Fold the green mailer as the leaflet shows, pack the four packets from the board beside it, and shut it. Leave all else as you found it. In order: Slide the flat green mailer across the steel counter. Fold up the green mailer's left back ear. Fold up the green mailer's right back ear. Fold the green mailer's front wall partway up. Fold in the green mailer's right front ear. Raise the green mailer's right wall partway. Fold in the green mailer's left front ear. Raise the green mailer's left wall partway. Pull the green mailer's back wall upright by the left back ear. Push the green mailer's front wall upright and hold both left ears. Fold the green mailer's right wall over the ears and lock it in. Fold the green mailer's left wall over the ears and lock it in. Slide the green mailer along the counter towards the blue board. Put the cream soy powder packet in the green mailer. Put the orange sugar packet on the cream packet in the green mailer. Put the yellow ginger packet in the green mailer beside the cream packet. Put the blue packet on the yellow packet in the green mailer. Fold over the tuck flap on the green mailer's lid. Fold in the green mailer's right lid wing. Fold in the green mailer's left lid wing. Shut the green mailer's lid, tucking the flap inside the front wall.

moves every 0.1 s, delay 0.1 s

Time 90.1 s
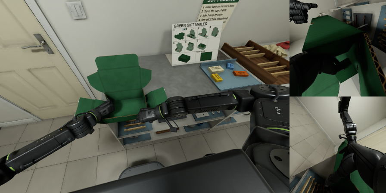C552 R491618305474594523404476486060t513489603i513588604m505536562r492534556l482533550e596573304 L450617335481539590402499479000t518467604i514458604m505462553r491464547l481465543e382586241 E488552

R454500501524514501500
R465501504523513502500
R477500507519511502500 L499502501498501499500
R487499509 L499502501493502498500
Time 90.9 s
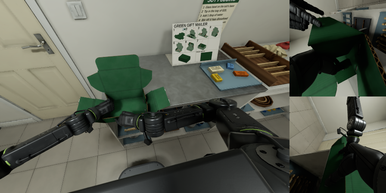C552 R476618310479581554402478496060t513489603i514588604m505536562r492534556l482533550e581589305 L450618336484549586402500482000t518467604i514459604m505462553r491464547l481465543e381580246 E488552

R511499525 L509502518496500499500
R512500526500499500500i498503499 L510501520
R512500526500499500500 L511501522499499500500
R512500524i498504498e513482503 L511500522
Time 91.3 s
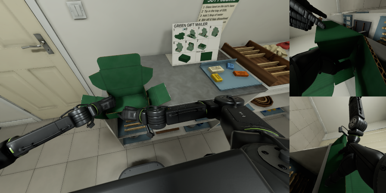C552 R479618317479581554403479494060t513489603i514588604m505536562r492534556l482533550e585584305 L452619341485554583402500482000t519468605i514459604m505462553r491464547l481465543e383580253 E488552

R510499521 L510500519
R508499516 L508500514500499499500
R505499511500500500500 L505500509
hold
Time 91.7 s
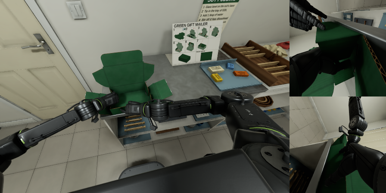C552 R481618323478581554403478493061t513489603i513589603m505536562r492534556l482533550e588580306 L455619346484554583402500482000t519468605i514459604m505462553r491464547l481465543e385581257 E488552

hold
hold
Ri499501500
hold
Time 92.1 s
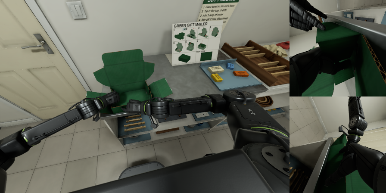C552 R482618324478581554403479493061t513489603i513590603m505536562r492534556l482533550e588579306 L455619348484554583402500481000t519468605i514459604m505462553r491464547l481465543e386582258 E488552

hold
Ri499500499
Ri499499499
R498500500i499499500
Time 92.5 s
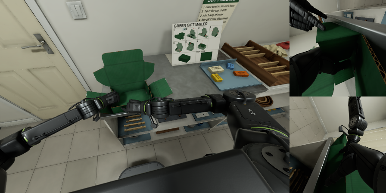C552 R482617324478581554403479493061t513489603i513590603m505536562r492534556l482533550e588579306 L455619348484554583402500481000t519468605i514459604m505462553r491464547l481465543e386582258 E488552

R497501501 L501501499501500500500
R495501502i499498501 L501501499503500501500
Ri499497501 L501501499506500501500
R497500501i500496501 L501501499507500501500
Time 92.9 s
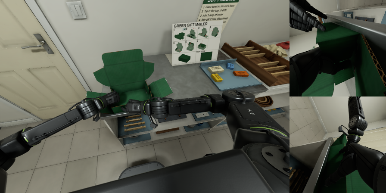C552 R481618325478581554403478493060t513489603i512588604m505536562r492534556l482533550e587580306 L455619348484553583402500481000t519468605i514459604m505462553r491464547l481465543e386583257 E488552

Ri500496501 L501502499508500501500
L501501499509500502500
R506498498498498500500i500497501 L501501499508500502500
R523495492493494499500i500497501
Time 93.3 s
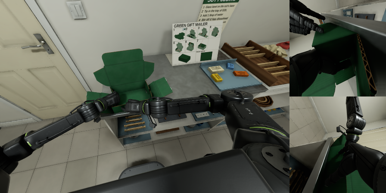C552 R480618325478581554403478493059t513489603i513584605m505536562r492534556l482533550e587579307 L455619348483545587402499481000t520468605i514459604m505462553r491464547l481465543e387587255 E488552

R542491490487491497500i500501500
R557488493483490497500i500505499
R564486501482490497500i500506498
R565486508482492499500 L500502499
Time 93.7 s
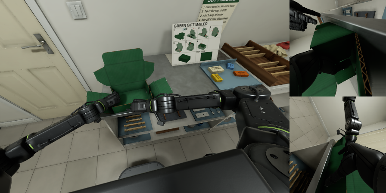C552 R492616322477588542403480487060t513489603i513586605m505536562r492534556l482533550e600565303 L455618348482543588402499481000t520468605i514459604m505462553r491464547l481465543e387587254 E488552

R564486514483495500500e539452470
R564487518485497501500e536474463
R566489518486497501500e532490460
R568492517487496502500e528495461
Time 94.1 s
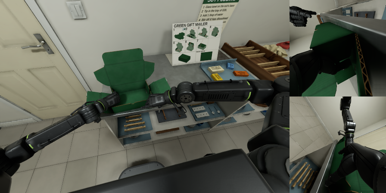C552 R513613326476594525403479484059t513489603i513585605m505536562r492534556l482533550e612553292 L455618348482543588402499481000t520468605i514459604m505462553r491464547l481465543e387587255 E488552

R569494517488495503500
R569496517490496504500
R570499517492497504500
R570502518494498504500
